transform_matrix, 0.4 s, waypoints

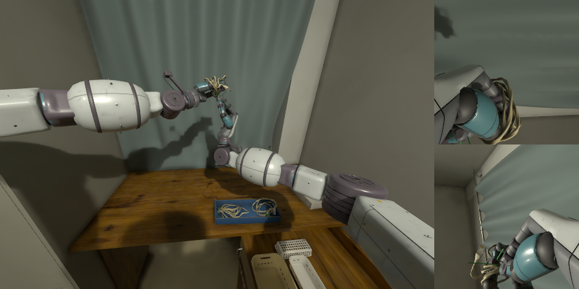R 838 -16 700, -10 44 89, 77 -53 35, 0, tips 20 52 153, 25 65 155, 9 56 78. L 861 -20 773, 17 -90 39, -96 -6 28, 0, tips 16 -59 150, 30 -59 153, 5 -66 155. Base. Head 0 23. Camera 179 -1 770, 92 0 -39, 0 -100 0
right matrix: -0.627 0.772 -0.099 0.838 -0.722 -0.530 0.445 -0.016 0.291 0.350 0.890 0.700; gripper: 0.000; thumb: 0.020 0.052 0.153; index: 0.025 0.065 0.155; middle: 0.009 0.056 0.078
left matrix: 0.226 -0.959 0.169 0.861 0.425 -0.059 -0.903 -0.020 0.877 0.276 0.394 0.773; gripper: 0.000; thumb: 0.016 -0.059 0.150; index: 0.030 -0.059 0.153; middle: 0.005 -0.066 0.155
base: 0.000 0.000 0.000
head: 0.002 0.399

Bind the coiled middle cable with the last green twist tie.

right matrix: -0.890 0.452 -0.053 0.830 -0.374 -0.659 0.653 -0.031 0.260 0.601 0.756 0.680; thumb: 0.025 0.083 0.140; index: 0.031 0.034 0.140
left matrix: 0.185 -0.959 0.213 0.852 0.452 -0.109 -0.885 -0.030 0.872 0.260 0.414 0.755; thumb: 0.024 -0.079 0.141; index: 0.029 -0.043 0.145; middle: 0.006 -0.054 0.149
